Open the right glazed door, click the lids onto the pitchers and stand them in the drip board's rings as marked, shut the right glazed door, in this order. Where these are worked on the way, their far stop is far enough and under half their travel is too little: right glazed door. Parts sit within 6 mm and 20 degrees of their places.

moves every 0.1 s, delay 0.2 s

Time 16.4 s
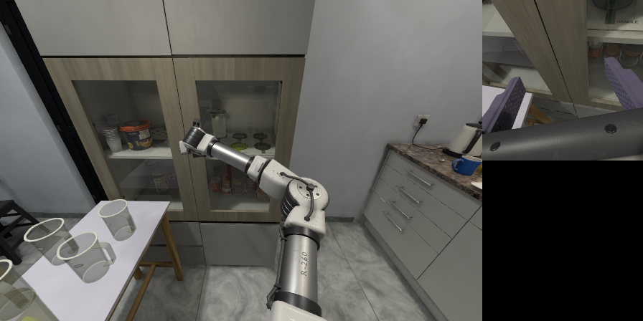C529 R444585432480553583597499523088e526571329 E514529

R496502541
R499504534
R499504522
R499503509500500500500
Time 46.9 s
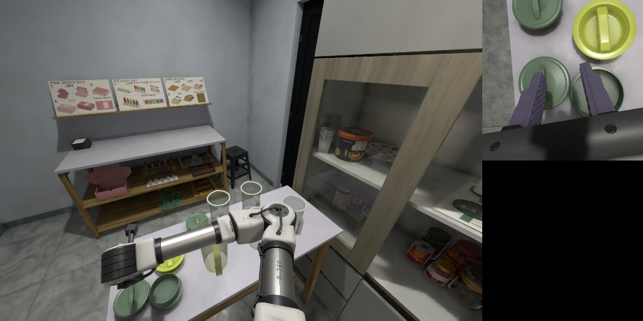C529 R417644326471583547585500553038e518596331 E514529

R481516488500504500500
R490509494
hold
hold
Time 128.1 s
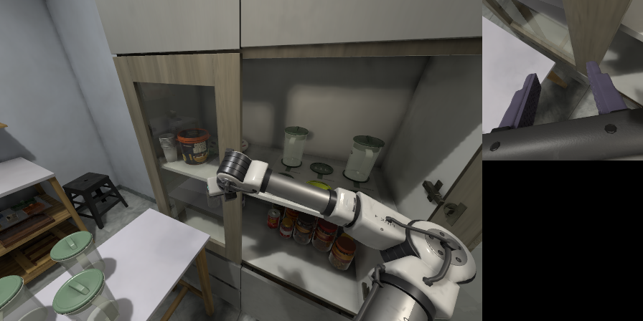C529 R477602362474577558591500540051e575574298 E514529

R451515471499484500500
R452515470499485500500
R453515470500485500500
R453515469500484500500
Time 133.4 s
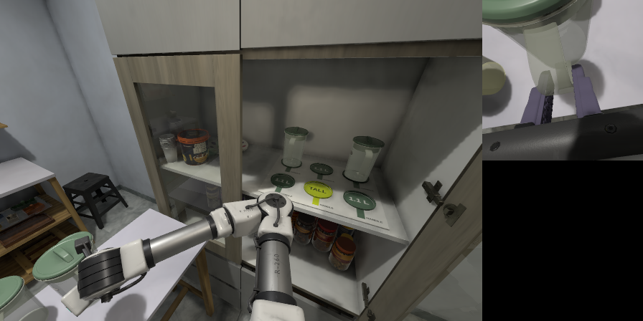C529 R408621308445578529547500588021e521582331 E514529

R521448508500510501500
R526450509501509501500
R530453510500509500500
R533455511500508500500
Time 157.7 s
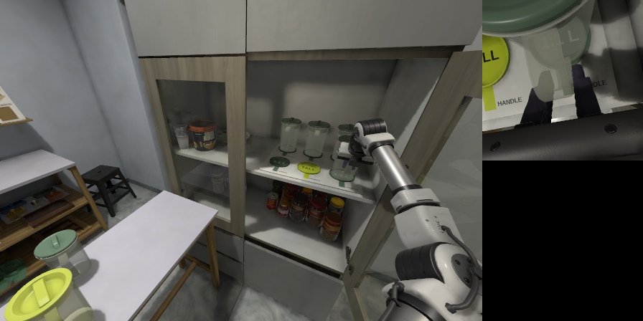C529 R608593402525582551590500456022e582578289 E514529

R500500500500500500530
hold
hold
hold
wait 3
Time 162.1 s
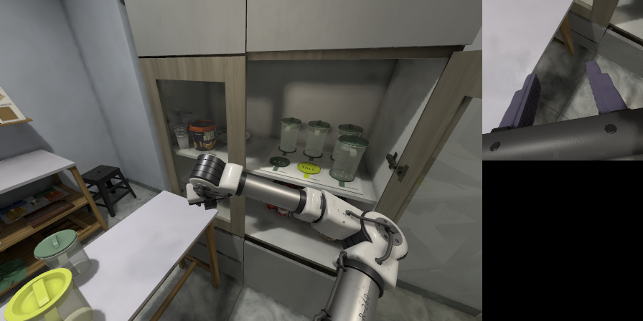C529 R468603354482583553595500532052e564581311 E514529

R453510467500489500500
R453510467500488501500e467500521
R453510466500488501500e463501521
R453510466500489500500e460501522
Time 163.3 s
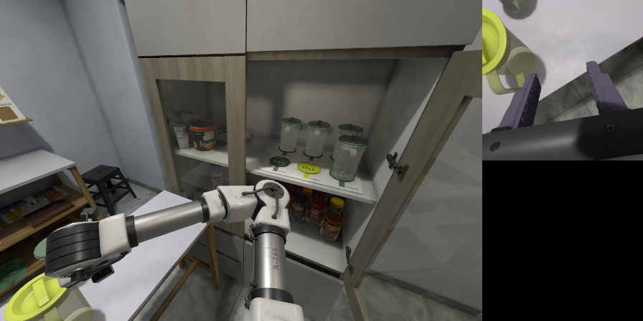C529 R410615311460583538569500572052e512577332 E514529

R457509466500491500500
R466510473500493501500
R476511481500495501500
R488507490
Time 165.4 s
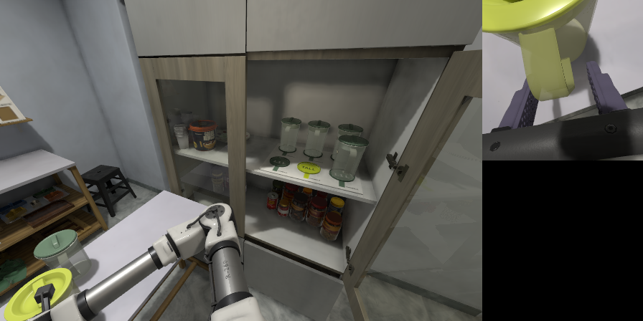C529 R387657295454583532558500582052e485597330 E514529

R500500500500500500460
R500500500500500500460
R500500500500500500460
hold
R500500500500500500461
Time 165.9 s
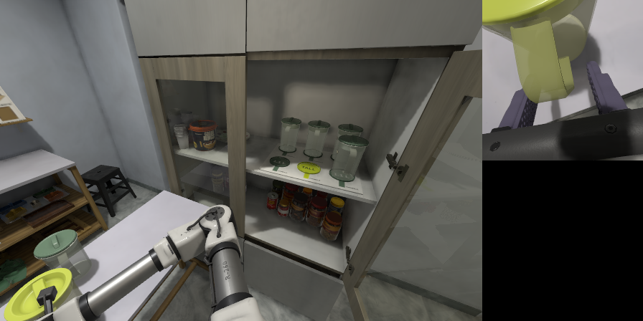C529 R387657295454583532558500582039e485597330 E514529

hold
hold
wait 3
R504486503500501500500
R510472508500503500500
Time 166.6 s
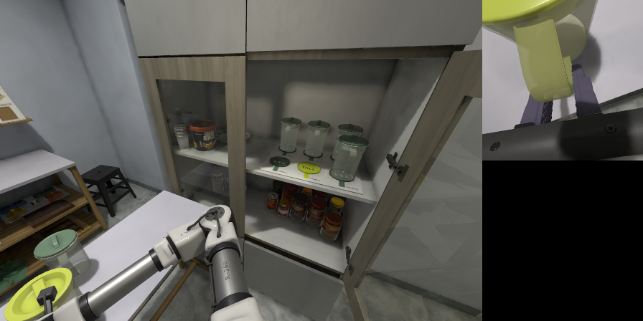C529 R387657295454583532558500582022e485597330 E514529

R521467518500506500500
R533470527500509500500
R539471532500511501500
R540472533501512501500
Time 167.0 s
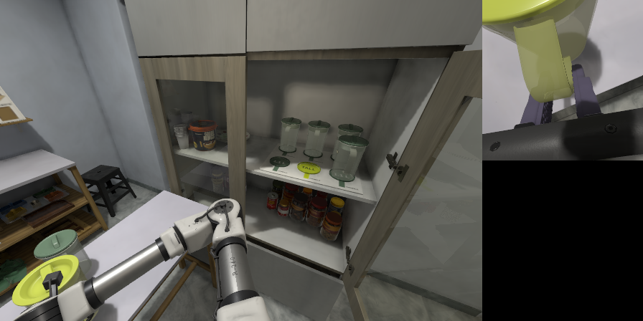C529 R396645302458583535564500577022e495591332 E514529

R540473533501512500500
R540473533500511500500
R540473533500511500500
R541473532501511500500
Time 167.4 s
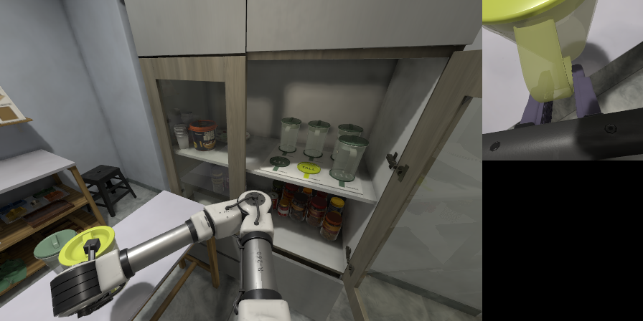C529 R414632317464583542577501563022e514585332 E514529

R541473532501510500500
R541473532500510500500
R541473532500510500500
R541474531501510500500
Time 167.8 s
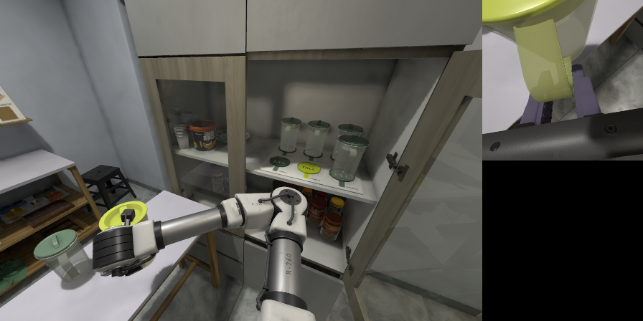C529 R429623329470583547585501553022e533580328 E514529

R541474531501510500500
R542474531501510500500
R542474530501510500500
R543475530501510500500
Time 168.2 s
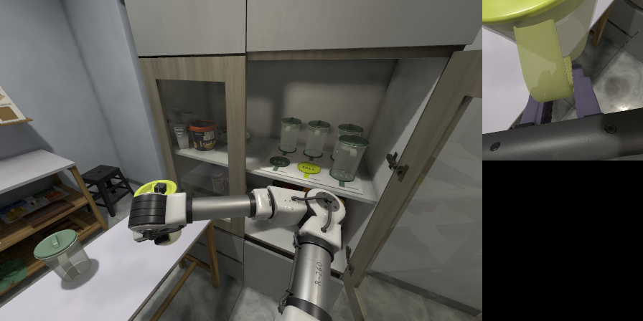C529 R447612342478583551592501540022e549577321 E514529

R543475530500510500500
R544476529500510500500
R544477529501509500500
R545478529501509500500
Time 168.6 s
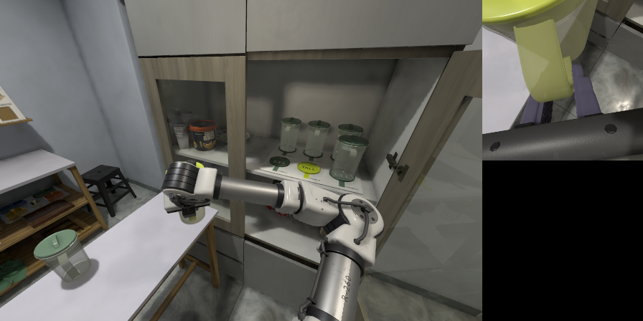C529 R465602355485584553597501526022e560574313 E514529

R546479528501510500500
R546480528501510500500
R547480528501510500500
R547481527501510500500
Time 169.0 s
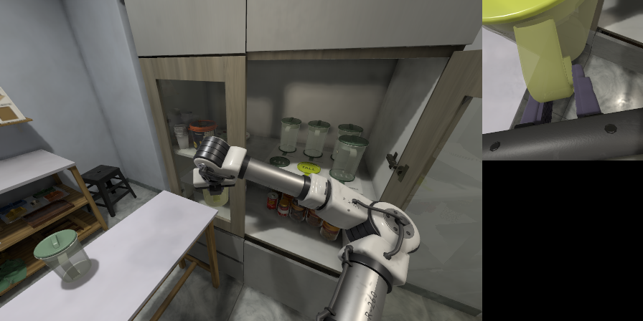C529 R484593367493583555599501513022e569572305 E514529

R548483526501510500500
R549484526501509500500
R549485526500509500500
R550487525500510499500
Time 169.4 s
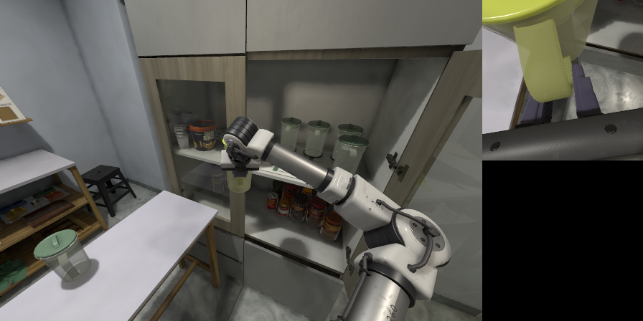C529 R504586379500583555600501499022e573570299 E514529

R550489525501510499500
R551490525501510500500
R551492524501510500500
R551494524501510500500e502501498
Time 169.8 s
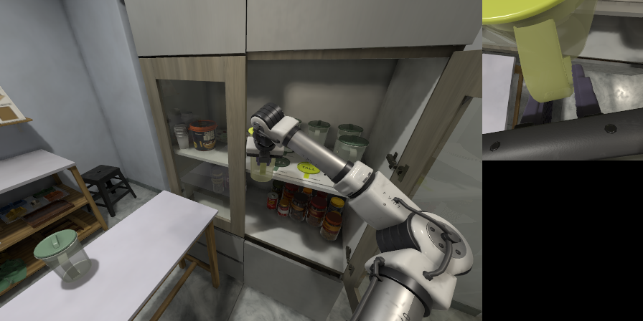C529 R528580391509584554598501483022e575568296 E514529

R552495524501509499500
R552497524501509499500
R552499523501510499500
R551501524501510500500
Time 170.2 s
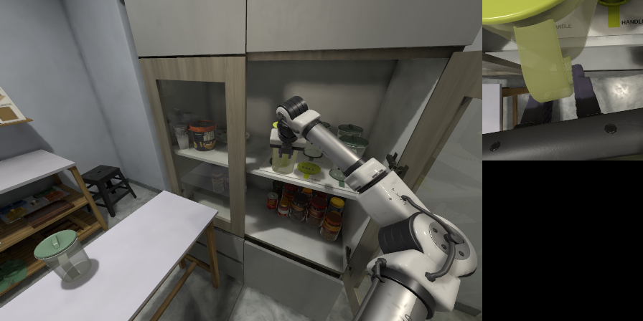C529 R547579400516584553596500471022e575568296 E514529

R549503526501508500500
R546506526501507499500
R536506524501506499500
R524505520501504499500
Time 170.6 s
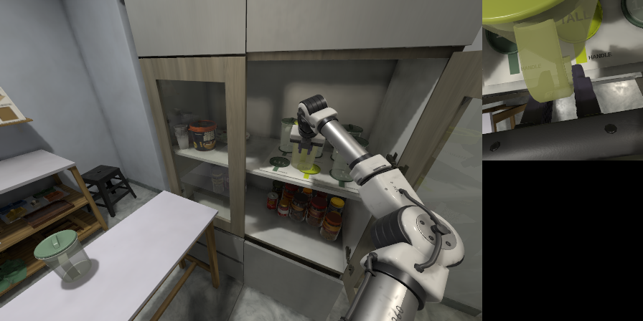C529 R568581411522584550591500459022e572567300 E514529

R511503512
hold
hold
hold
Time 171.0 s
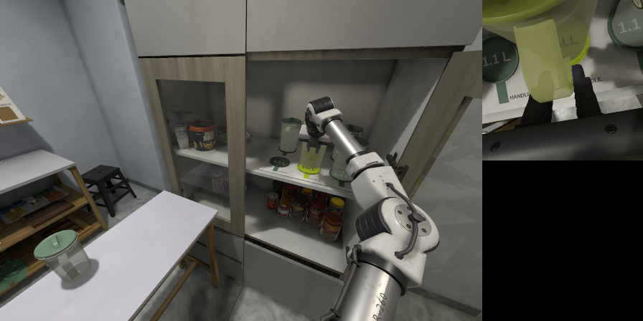C529 R575582416524583550590500456022e569567303 E514529

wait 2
R499499501
hold
R499499501
hold
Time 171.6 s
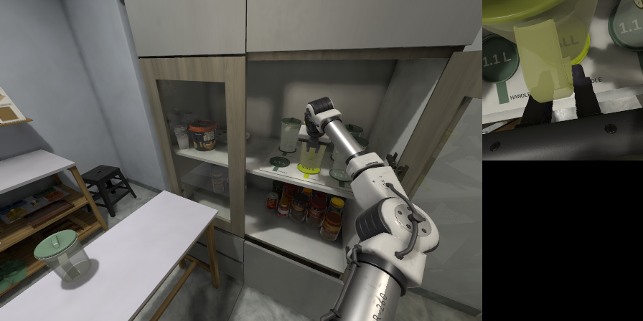C529 R575582416524583550590500456022e569567304 E514529

hold
hold
R501507499
R502514499
R502515499
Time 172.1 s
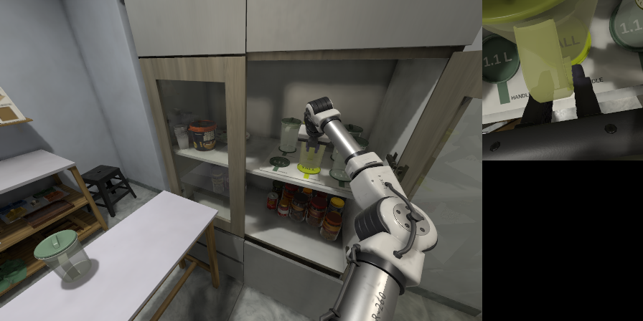C529 R574582416524583550590500456022e569568303 E514529

R501509500
R500506500
R500506500
hold
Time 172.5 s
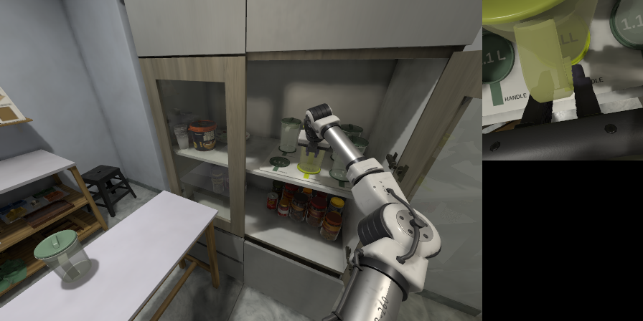C529 R575588416524583550590500456022e571571303 E514529

hold
hold
R500500500500500500500
hold
hold
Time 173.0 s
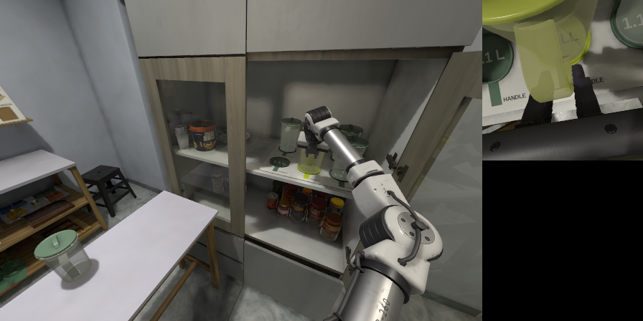C529 R575589416525583551590500456022e571571302 E514529

hold
R500501501500500500530
hold
hold
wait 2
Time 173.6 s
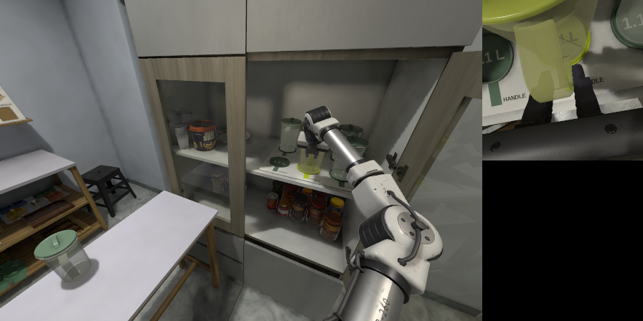C529 R575589416525583551590500456038e571571302 E514529

hold
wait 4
R501500499
hold
hold
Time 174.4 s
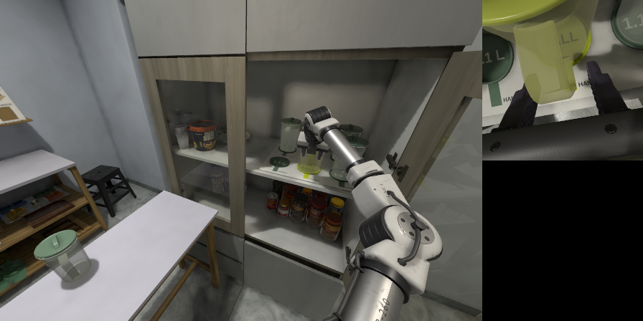C529 R575589416525583551590500456052e571571302 E514529

hold
R494495487
R485490475
R470491475500498501500
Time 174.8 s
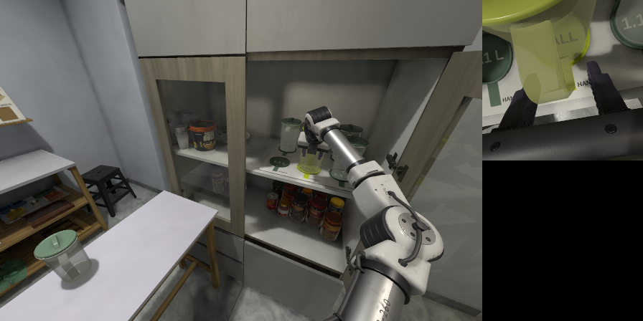C529 R575589416525583551590500456052e572571301 E514529

R455497482499495501500
R446504489499492500500
R443506492499492500500
R443508493500492500500
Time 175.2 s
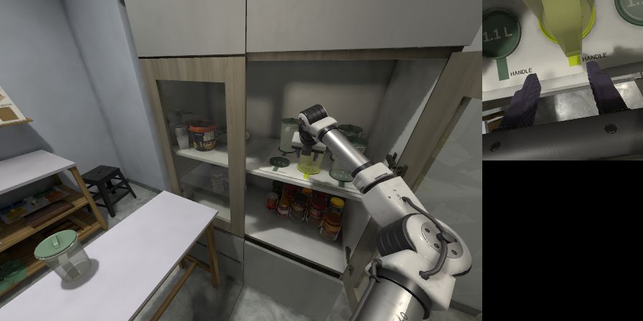C529 R558587406521583552593500462052e576570296 E514529

R443508493500491500500
R444509492499491501500
R444510492499491501500
R444511491500491500500e490507513
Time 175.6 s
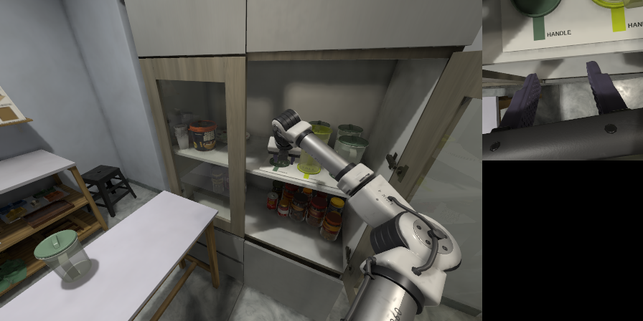C529 R537589403516583554596500472052e573571300 E514529

R445511490500491500500
R445511489500490500500
R445511488500490500500
R445511487500490501500
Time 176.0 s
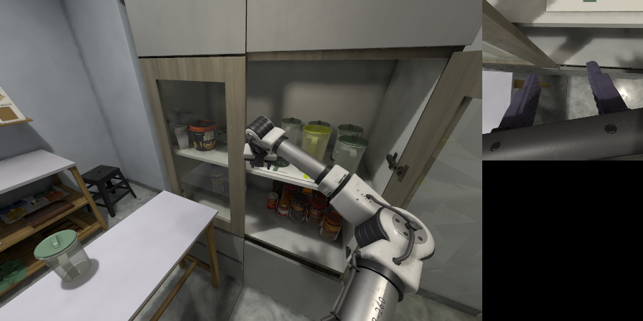C529 R514594399509583555599500485052e568573306 E514529

R446512486499490501500
R447513485499490500500
R446512484500490500500
R446512483500490500500
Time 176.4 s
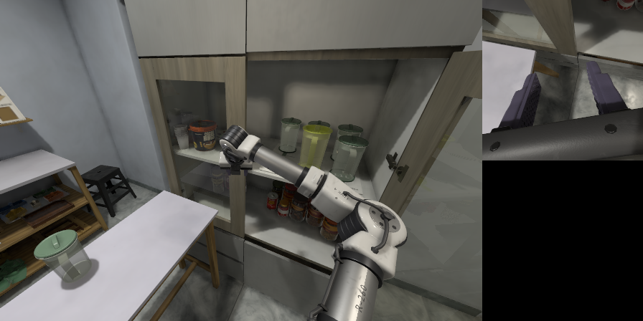C529 R490599393500583555600500500052e561575312 E514529

R447512482500490500500
R447512481500490500500e476507517
R448512480500490501500
R448513479500490501500
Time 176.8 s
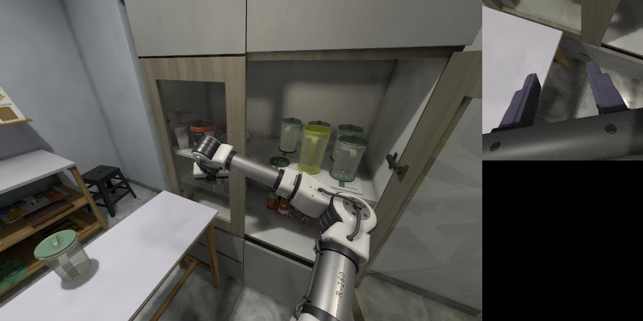C529 R468604385492583555599500514052e552576319 E514529

R448512479500490500500
R448512478500490500500
R448511478500490500500
R448511478500490500500
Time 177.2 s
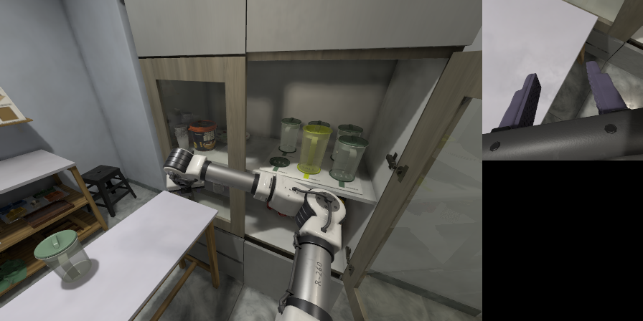C529 R446609376484583553596500528052e540578325 E514529

R448511478500490500500
R448511477500490500500
R449511476500490500500
R449510476500490501500
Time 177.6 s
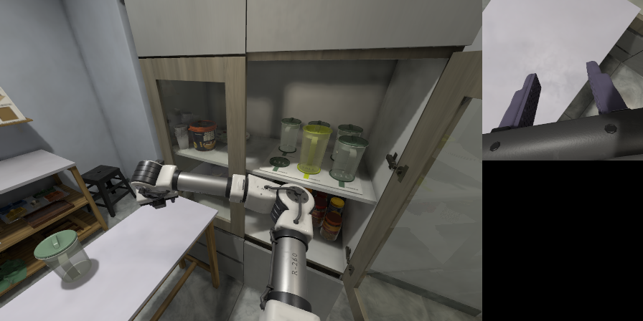C529 R424614367477583551591500542052e525579330 E514529

R449510476500490501500
R449510477500490500500
R448509476500490500500
R448509476500490500500
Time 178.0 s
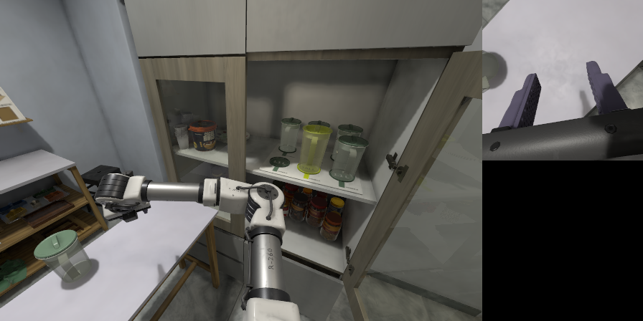C529 R403619356470583547584500554052e508580333 E514529

R449510476500490500500
R449510477500491501500
R449509477500491501500
R450509477500491500500
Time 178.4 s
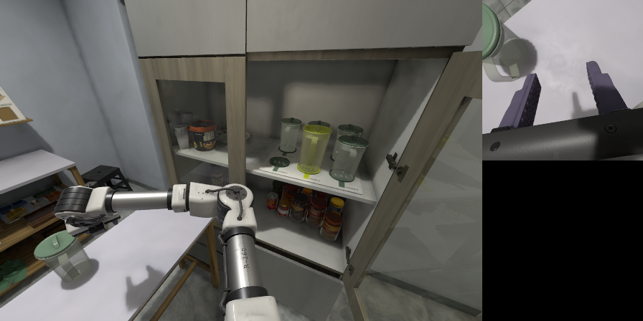C529 R381623346464583542575500566052e490582331 E514529

R452509478500491500500
R460510482500493501500
R471509487500495501500
R485506494500497501500
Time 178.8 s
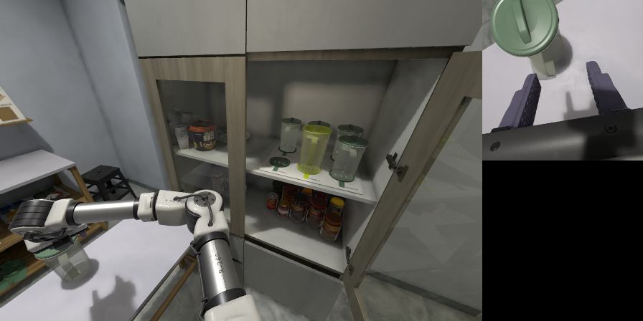C529 R360627337459584536566500575052e473584327 E514529

hold
hold
R501499500500500500500
R500502500
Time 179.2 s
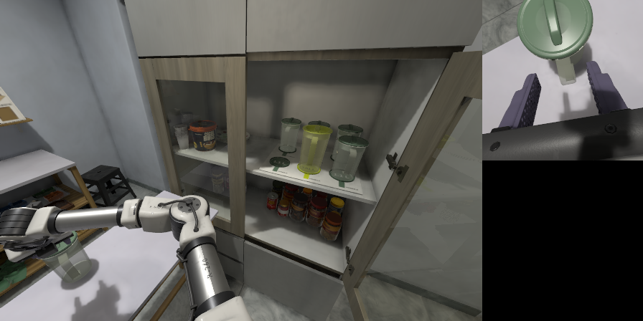C529 R355629334457583535563500577052e470585326 E514529

R498516502500499500500
R496532504
R495542504501499500500
R496544503
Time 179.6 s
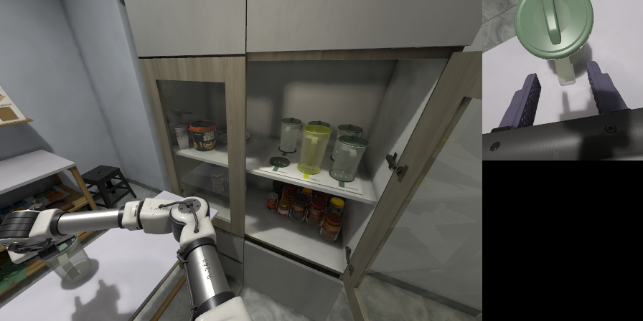C529 R354635335457583534563500578052e469588325 E514529

R498544501
R499542501
R499538501
R500531501
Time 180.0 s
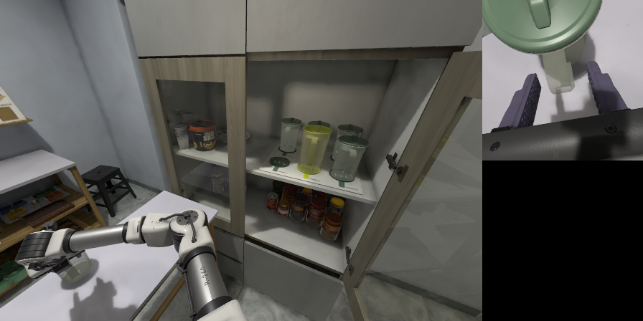C529 R353654336457583535562500578052e468598324 E514529

R500518500
hold
hold
R500500500500500500460
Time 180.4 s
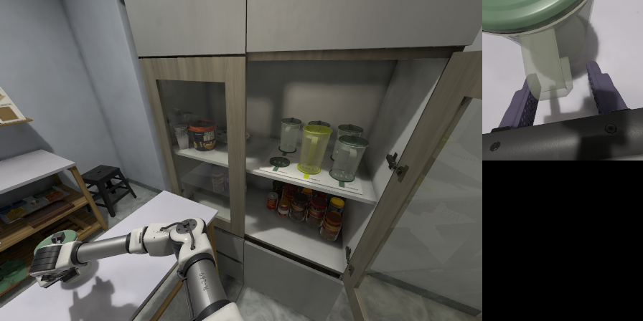C529 R353662336456583535562500578052e468602323 E514529

R500500500500500500460
R500500500500500500460
R500500500500500500460
R500500500500500500468
hold
